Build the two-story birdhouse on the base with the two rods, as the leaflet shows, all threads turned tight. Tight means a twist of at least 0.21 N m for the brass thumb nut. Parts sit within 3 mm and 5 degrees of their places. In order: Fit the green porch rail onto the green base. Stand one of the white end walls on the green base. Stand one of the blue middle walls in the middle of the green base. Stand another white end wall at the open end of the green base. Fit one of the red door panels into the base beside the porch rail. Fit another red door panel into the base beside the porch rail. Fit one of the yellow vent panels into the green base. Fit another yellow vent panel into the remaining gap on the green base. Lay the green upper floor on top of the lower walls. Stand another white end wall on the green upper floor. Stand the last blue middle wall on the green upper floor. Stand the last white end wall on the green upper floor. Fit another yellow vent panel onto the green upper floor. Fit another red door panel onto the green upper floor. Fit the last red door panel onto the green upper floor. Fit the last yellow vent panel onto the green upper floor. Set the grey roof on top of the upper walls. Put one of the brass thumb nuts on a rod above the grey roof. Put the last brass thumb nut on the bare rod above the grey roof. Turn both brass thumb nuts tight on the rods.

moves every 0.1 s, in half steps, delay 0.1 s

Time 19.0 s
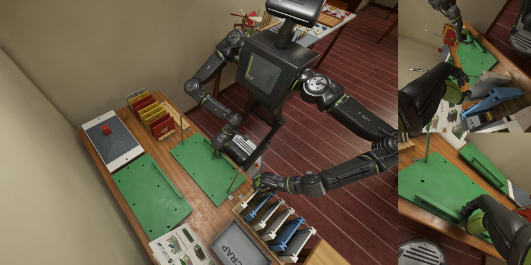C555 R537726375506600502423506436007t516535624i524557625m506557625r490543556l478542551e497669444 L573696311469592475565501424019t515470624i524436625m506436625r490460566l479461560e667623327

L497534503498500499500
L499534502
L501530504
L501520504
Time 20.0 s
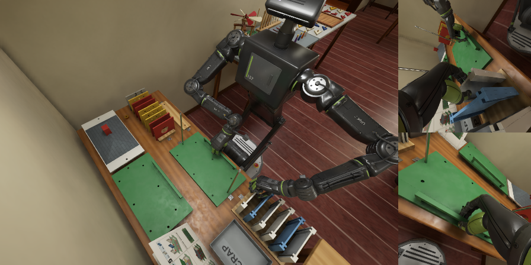C555 R537726375506600502423506436007t516535624i524557625m506557625r490543556l478542551e497669444 L573706311469592474565500424019t515470624i524436625m506436625r490460566l479461560e663627325

hold
L499496504
hold
hold
L501496504
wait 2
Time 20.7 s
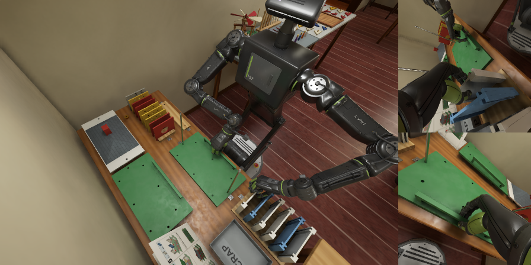C555 R537726375506600502423506436007t516535624i524557625m506557625r490543556l478542551e497669444 L572706311469592474565500424019t515470624i524436625m506436625r490460566l479461560e663626325

Lt500496500i500505500m500505500
hold
Li500505500m500505500
Lt500497500i500505500m500505500
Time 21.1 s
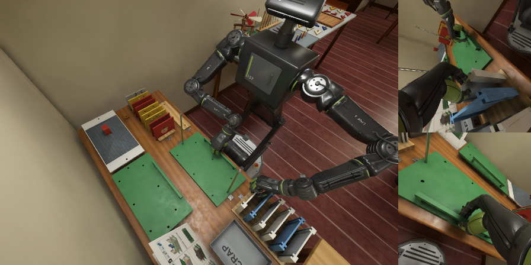C555 R537726375506600502423506436007t516535624i524557625m506557625r490543556l478542551e497669444 L573706311469592474565500424012t515467624i524440625m506440626r490460566l479461560e663626325

Lt500497500i500505500m500505500
Lt500497501i500505500m500506500
Lt500496501i500506500m500506500
Lt500499499i500501499m500501499
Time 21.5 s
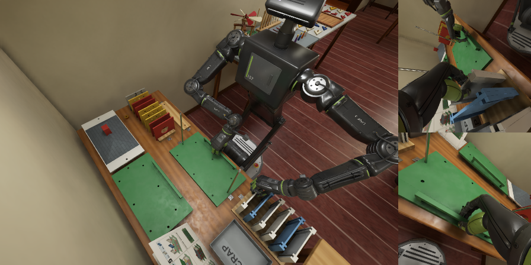C555 R537726375506600502423506436007t516535624i524557625m506557625r490543556l478542551e497669444 L573706311469592474565500424004t515465625i524445626m506446626r490460566l479461560e663626325

Lt501493497i499502499m500502498r500500499l500500498
Lt501487495i498504498m500504497r500500497
Lt501486495i498505498m500506497l501500497
Li499507498m500507497r500500497
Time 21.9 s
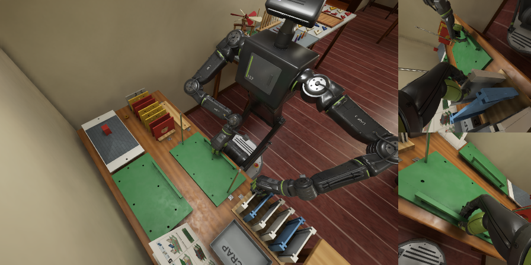C555 R536726375506600502423506436007t516535624i524557625m506557625r490543556l478542551e497669444 L573706311469592474565500424002t515463624i523446625m506446625r490460564l478461558e663626325

Lr500500497l501499497
Lr500500497
Lr500500497l500500498
Rt501507498i499496499m500497499 L499488502r500499497l500500498
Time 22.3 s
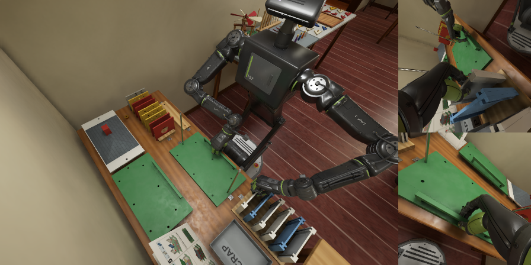C555 R537726375506600502423506436007t516535624i524557625m506557625r490543556l478542551e497669444 L573706311469592474565500424001t515463624i524447626m507447625r490460561l479460555e663626325

Rt501500500i500499500m500499500 L499474502
R501496504t500498500i500502500m500502500 L501464502r500499498l500499498
Rt500496500i500504500m500504500 L502462506
R501486502t499491500i501511500m500511500r500499502l500499501 L500468515
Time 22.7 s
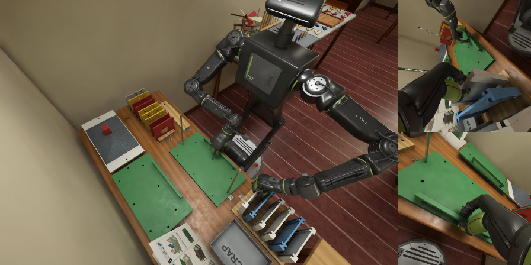C555 R537726375506600502423506436011t516532624i524558626m507559625r490543556l478542551e497669444 L573701311469592474565500424001t515463624i524447626m507447626r490459558l479459553e664625326

R501472502t499492500i500510500m500509500r500497503l500498504 L497476530501502498500r499499499l500499498
R499462502t499496500i499506500r500499505l500499503 L495484559505504495500
R501458502r500499503l501499506 L493488591506504490500
R494458508500494500500r500500502 L489490606505504488500i498506497r500499499
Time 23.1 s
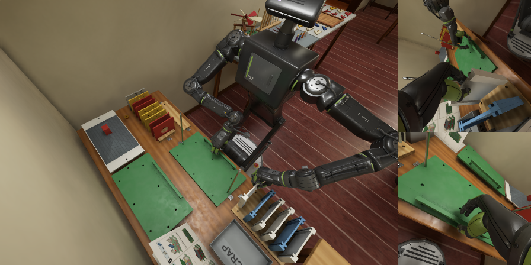C555 R536721375506600502423506436028t515525624i524568625m507568625r490541559l478540554e496667444 L572697318471593476564500423001t515463624i524447626m507447626r490458557l478458551e666623327

R482460517500484500500r500500502l501499504e467468515 L483490602506504490500
R461456533502470499500r500500502 L476484581503502495500
R440446549502456499500r500500502 L469476556
R429442560502444499500r500500502 L462470537497500505500e476506486
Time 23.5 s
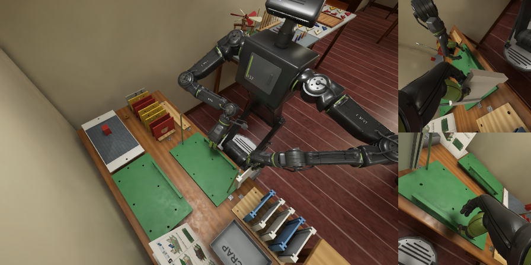C555 R532712379505600503432506427028t515525624i524568626m507568625r490541562l479539559e489661448 L569695338476595479562498421001t515463624i523447625m507447626r490458556l478458551e664625325

R426442565500440500500r500500502 L457468526496498509500e476502486
R426448565500442500500r500500502 L450476507497498511500
R422456566498444501500 L444494482496498509500
R417464563498450501500 L438512461495498505500
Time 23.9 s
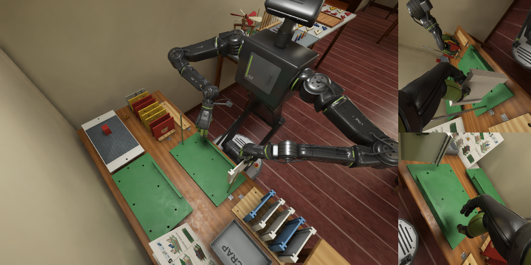C555 R514699394503600506473507404028t515525624i524568626m507568625r490541565l479539559e475643474 L557689342471593477563500422001t515463624i523447625m507447626r490458556l478458551e658627322

R412468560498458499500 L435526451497498503500
R412474552496466499500e512442594 L444530453496498501500
R416480543496470499500 L459526463
R422486535498470501500 L477516477
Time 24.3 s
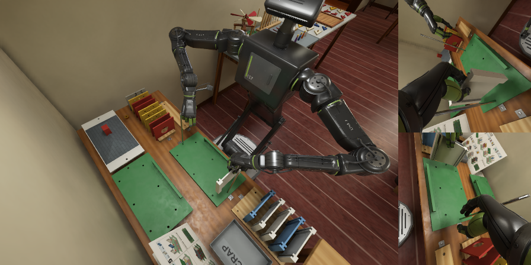C555 R495693406501600504502504400028t515525624i524568626m507568625r490541565l479539559e475628499 L544695332470592474564499423001t515463624i523447625m507447626r490458556l478458551e646632318

R425492528498468501500 L491508490
R425496520498466501500 L497504497
R423500512498464501500
R421508506498458499500
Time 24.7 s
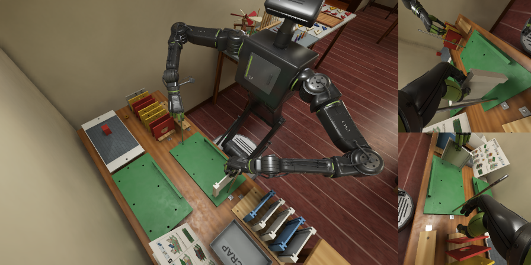C555 R477692411501600503525502403028t515525624i524568626m507568625r490541565l479539559e477625506 L542697330470592474564499423001t515463624i523447625m507447626r490458556l478458551e642634317

R418512501496454499500 Lt502487496i499505498m499508496r500499500
R422514496496454499500
R434516495498460499500 L502498501
R453516496498470501500
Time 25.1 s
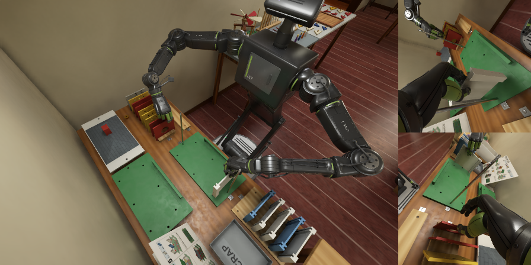C555 R460695411502600500555499417028t515525624i524568626m507568625r490541565l479539559e475629497 L541698330470592474564499423001t516463624i524446625m507447626r490457556l478458551e642634317

R475510498498484501500
R490506501498492501500
R496502501
R498500501
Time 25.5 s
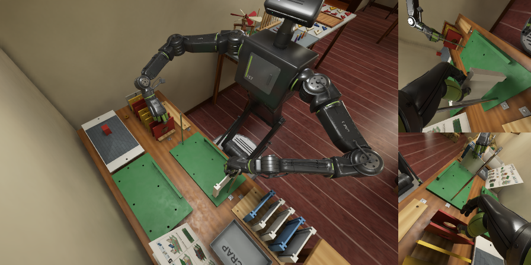C555 R455698410503600499565497424028t515525624i524568626m507568625r490541565l479539559e474632489 L542698330470592474564499423001t516463624i524446625m507447626r490457556l478458551e642634317

hold
hold
hold
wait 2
L502498499
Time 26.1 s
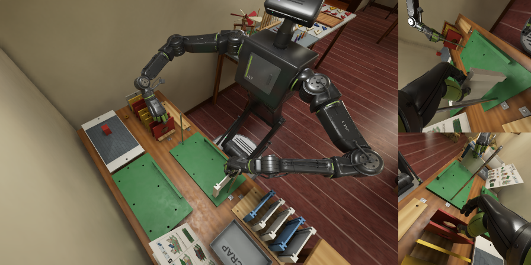C555 R454698410503600499565498424028t515525624i524568626m507568625r490541565l479539559e474632489 L542698330470592474564499423001t516463624i524446625m507447626r490457556l478458551e642634317

hold
hold
L502498501t500488496
hold
hold
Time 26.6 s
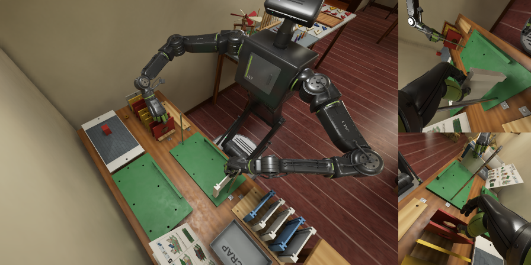C555 R454698410502600499564498424028t515525624i524568626m507568625r490541565l479539559e474632489 L542698329470592474564499423001t516463624i524446625m507447626r490457556l478458551e643634317

L502506501499504504500
L502514501500508506500
L502516501500508506500
L500510500500508506500
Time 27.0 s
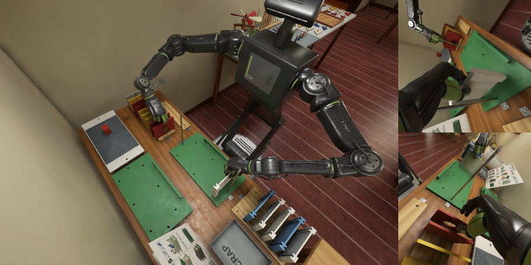C555 R454698410503600499564498424028t515525624i524568626m507568625r490541565l479539559e474632489 L542700329467591474561500421001t516463624i524446625m507447626r490457556l478458551e643635317

L502504499499504504500
L501500502499502502500
hold
hold
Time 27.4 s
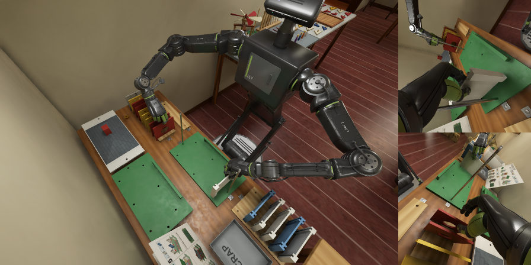C555 R454698410503600499564498424028t515525624i524568626m507568625r490541565l479539559e474632489 L542701329463590475559502419001t516463624i524446625m507447626r490457556l478458551e643636318

hold
hold
hold
L502500501
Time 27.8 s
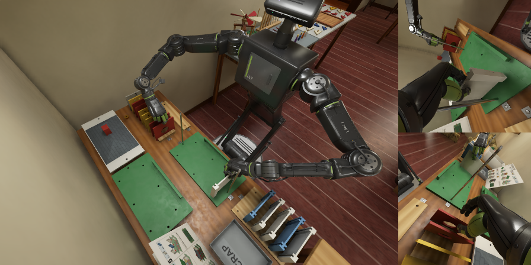C555 R454698410503600499564498424028t515525624i524568626m507568625r490541565l479539559e474632489 L542702329463590475558501419001t516463624i524446625m507447626r490457556l478458551e643636318

L502506501501498502500
L501508502
L502508501
L501508502
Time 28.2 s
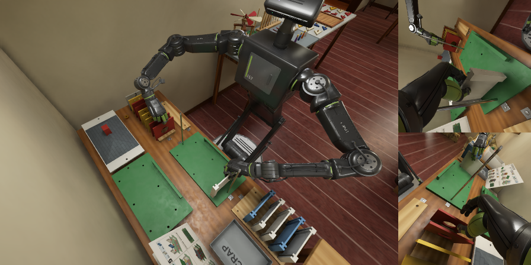C555 R454698410503600499564498424028t515525624i524568626m507568625r490541565l479539559e474632489 L542703329463589475559502419001t516463624i524446625m507447626r490457556l478458551e643637318

L501508502e493498498
hold
L502498499
hold
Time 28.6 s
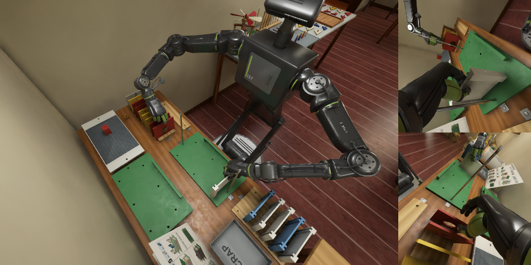C555 R454698410502600499564498424028t515525624i524568626m507568625r490541565l479539559e474632489 L541705329463589475559502419001t516463624i524446625m507447626r490457556l478458551e643637318

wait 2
Lt500494498i500502499m499504498
Lt500499500i500501500m500501500
L501496502t500502500i500498500m500498500
L501492502t500504500i500496500m500496500
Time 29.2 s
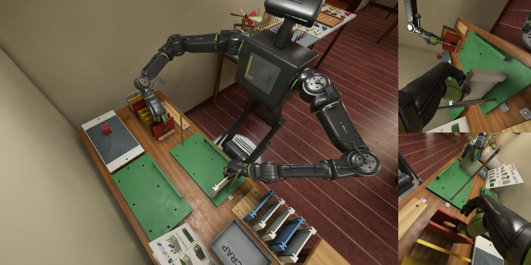C555 R454698410503600499564498424028t515525624i524568626m507568625r490541565l479539559e474632489 L542705329463589475559502419003t516464624i524445626m507446626r490457556l478458551e643637318

L502480501t500508500i500490500m500488499r500501502l500501501
L502468501t499508500m500490500r500500504l501502505
L501462502t499503500i500495500r500501505l500501504
L502460501m500499500r500501503l501502504
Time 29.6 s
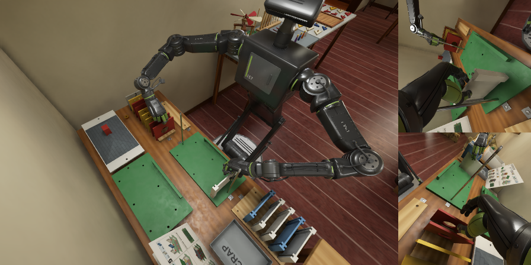C555 R454698410503600499564498424028t515525624i524568626m507568625r490541565l479539559e474632489 L542700329463589475559502419021t516472624i524436626m507436625r490457559l478460553e644635318

L511468501501500498500r500503504l500501504
L521476501503500495500l501501504
R502498501 L544484493507500488500r500501503
L568488482510500483500r500500502
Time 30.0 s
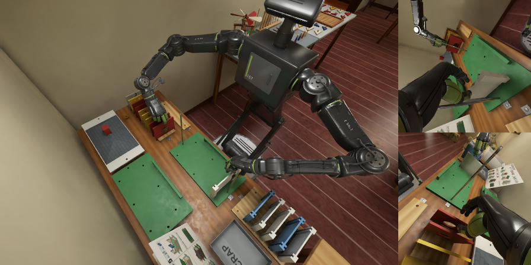C555 R454698410503600499564498424028t515525624i524568626m507568625r490541565l479539559e474632488 L545694329465591477559502419020t515471624i524436625m507435625r490460564l479461558e646633318

L578492465512500482500r500500502l500500501
L577500447512500482500
L571504425512498484500
L566506412513494486500
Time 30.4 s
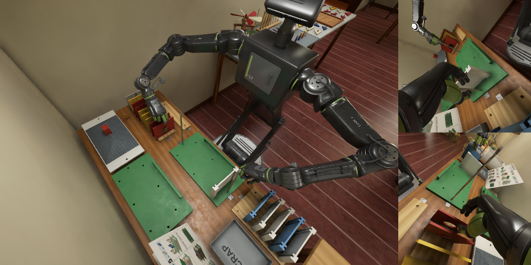C555 R455698410502600499564498424028t515525624i524568626m507568625r490541565l479539559e474632489 L559694322476596483559501420020t515471624i524436625m507436625r490460566l479461559e654629321

L560502414511492487500
L552498424507492488500
L539498444504494491500
L527500462502496493500
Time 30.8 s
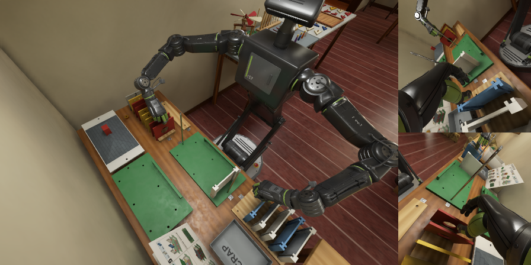C555 R455698410503600499564498424028t515525624i524568626m507568625r490541565l479539559e474632488 L574694302487599491564502423020t515471624i524436625m507436625r490460566l479461560e656628321

L517502479
L508502492
L502502499
hold
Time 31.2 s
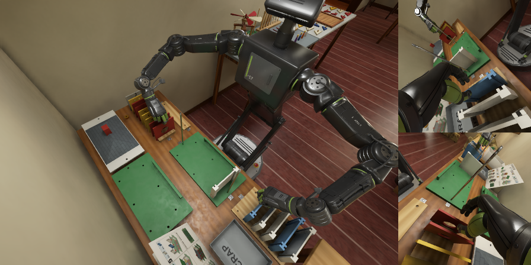C555 R455698410502600499564498424028t515525624i524568626m507568625r490541565l479539559e474632489 L577695298489599492565501424020t515471624i524436625m507436625r490460566l479461560e656628321

hold
L501498502
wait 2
L501514502e493498496
L499530504502498499500
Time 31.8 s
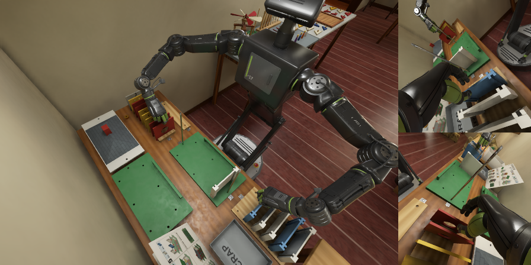C555 R455698410502600499564498424028t515525624i524568626m507568625r490541565l479539559e474632489 L577696298489599492565501424020t515471624i524436625m507436625r490460566l479461560e655629321

L499540502
L502544501
L502532501
L501514502
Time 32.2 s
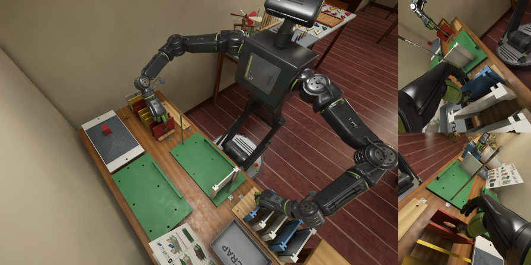C555 R455698410502600499564498424028t515525624i524568626m507568625r490541565l479539559e474633489 L577704298490599493566501424020t515471624i524436625m507436625r490460566l479461560e653630320

hold
L501498504
hold
hold
Lt500495500i500505500m499505500
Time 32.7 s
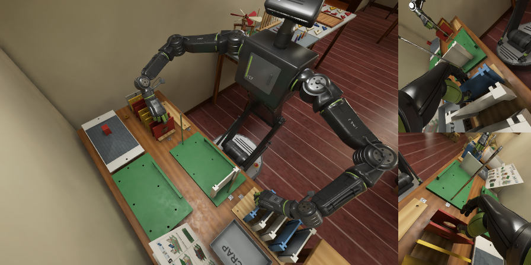C555 R455698410502600499564498424028t515525624i524568626m507568625r490541565l479539559e474633489 L577706298490599493566501425020t515471624i524436625m507436625r490460566l479461560e653631320

hold
Li500506500m500505500
Lt500496500i500506500m500505500
Lt500496500i500506500m500505500
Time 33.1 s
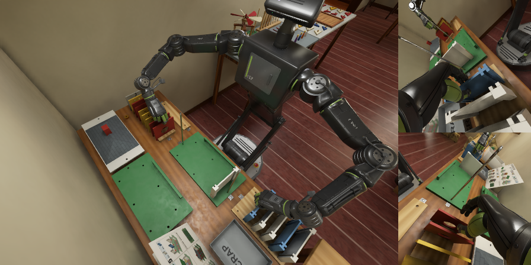C555 R455698410502600499564498424028t515525624i524568626m507568625r490541565l479539559e474633489 L577706298490599493566501425009t515466624i524442626m506441625r490460566l479461560e653631320

Lt500496500i499506500m500505500
Lt500495500m500505500
Lt500497499i499503499m500501499
Lt501492497i499504498m500503498r500499499l500499499
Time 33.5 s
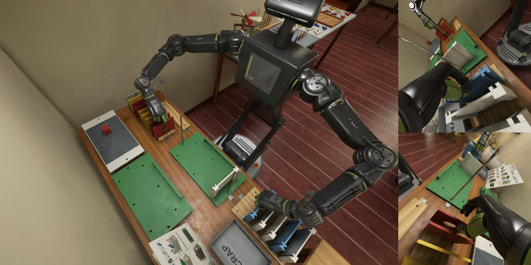C555 R455698410502600499564498424028t515525624i524568626m507568625r490541565l479539559e474633489 L577706298490599493566501425003t515464625i524446626m506446626r490460566l479461560e653631320

Lt501487495i499506497m499505497r500500497l501500497
Lt501486495i498507497m499506497l501500497
Lt501486495i498508497r500500497l501499497
Lm500506497r500500497l501500497
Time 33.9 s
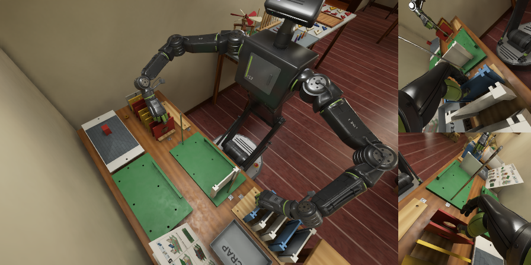C555 R455698410502600499564498424028t515525624i524568626m507568625r490541565l479539559e474633489 L577706298490599493566501425001t515462624i524446626m506446625r490460563l479461557e653631320

Lr500500497l500500498
Lr500500497l500500498
L501494502
L501482502r500499497l500499498
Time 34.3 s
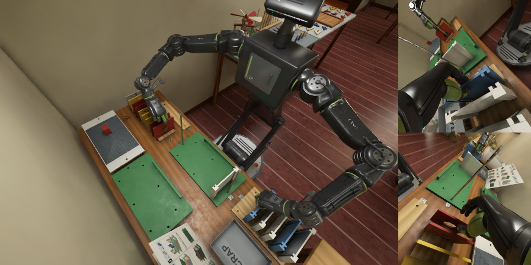C555 R455698410502600499564498424028t515525624i524568626m507568625r490541565l479539559e474633489 L577706298490599493566501425001t515462624i524446626m506446625r490460560l479461554e653631320

L501466502
L498460501
L492458500r499499499l500499499
L468454498
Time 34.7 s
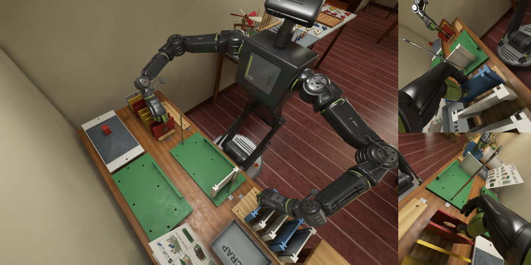C555 R455698410502600499564498424028t515525624i524568626m507568625r490541565l479539559e474633489 L577701298490599493566501425001t515462624i524446626m506446625r490459557l479460552e654629320

L443448494
L415440491r500498499l500499499
L398434490
L390432492e405494475
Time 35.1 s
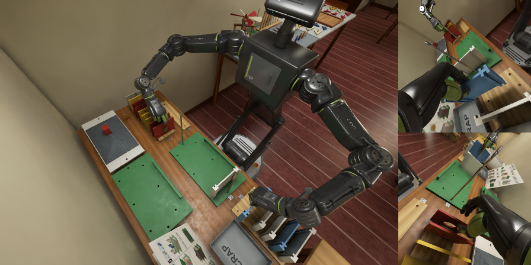C555 R455698410502600499564498424028t515525624i524568626m507568625r490541565l479539559e474633489 L562688296490599493566501425001t515462624i524446626m506446625r490458556l478458551e646630317

L391432496498500501500e399484479
L393432503
L396438513
L405446531498500501500
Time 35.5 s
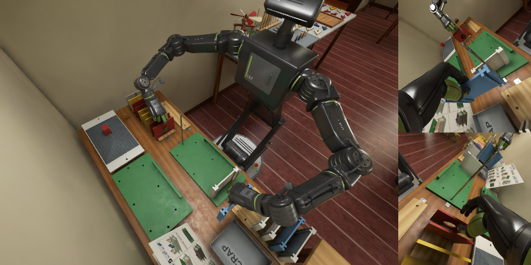C555 R454698410503600499564498424028t515525624i524568626m507568625r490541565l479539559e474632489 L541676295490599492566501425001t515462624i524446626m506446625r490457556l478458551e625627313

L417458547
L432470557
L444480562498500501500e460486504
L458502575
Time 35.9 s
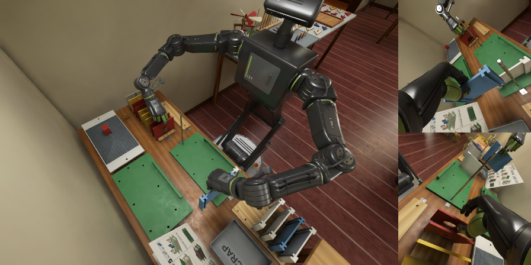C555 R454698410503600499564498424028t515525624i524568626m507568625r490541565l479539559e474632489 L521666306490599491566500425001t515462624i524446626m506446625r490457556l478458551e610625314

L469524587500500500500
L480550598
L488562603
L495570605e493526504
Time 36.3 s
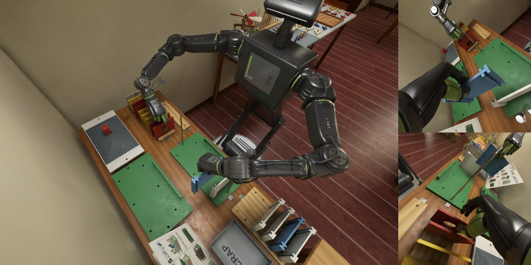C555 R454698410503600499564498424028t515525624i524568626m507568625r490541565l479539559e474632489 L514674325491599491566499425001t515462624i524446626m506446625r490457556l478458551e607626314

L498572604500500500500
L502568595
L503564582
L501552560
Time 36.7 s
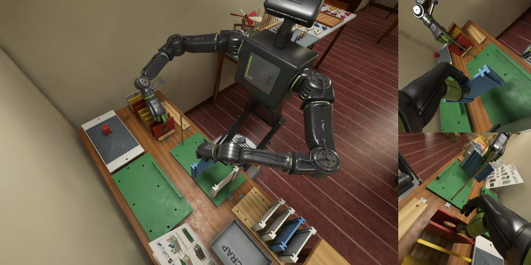C555 R454698410503600499564498424028t515525624i524568626m507568625r490541565l479539559e474632489 L513690346491599490566499425001t515462624i524446626m506446625r490457556l478458551e605632316

L502540541
L502524524
L503512512
L503504503
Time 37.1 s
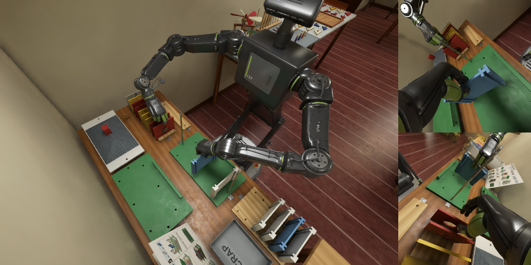C555 R454698410503600499564498424028t515525624i524568626m507568625r490541565l479539559e474632489 L513698354491599490566499425001t515462624i524446626m506446625r490457556l478458551e603637317

L502502501
hold
hold
hold
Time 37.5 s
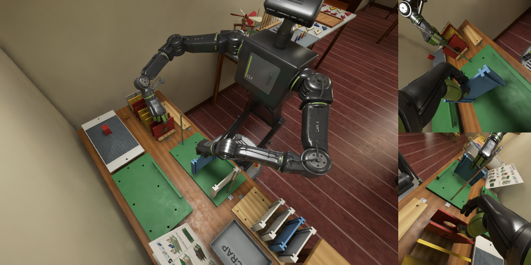C555 R454698410503600499564498424028t515525624i524568626m507568625r490541565l479539559e474632489 L513699354491599491566499425001t515462624i524446626m506446625r490457556l478458551e602637317

hold
hold
L504498499
hold
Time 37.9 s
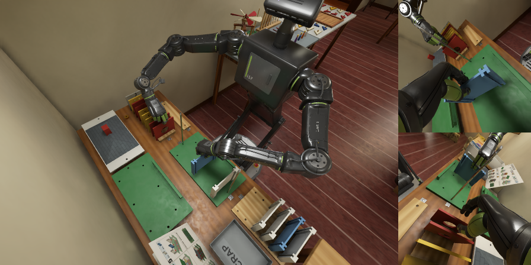C555 R454698410503600499564498424028t515525624i524568626m507568625r490541565l479539559e474632489 L513699354491599491566499424001t515462624i524446626m506446625r490457556l478458551e602637317

hold
hold
L504502499501498502500
L504510499503496503500
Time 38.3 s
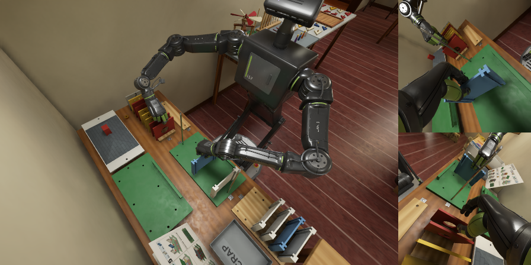C555 R454698410503600499564498424028t515525624i524568626m507568625r490541565l479539559e474632489 L513699354490599491566499425001t515462624i524446626m506446625r490457556l478458551e603637317

L504512499503496503500
L502508499503496503500
hold
hold
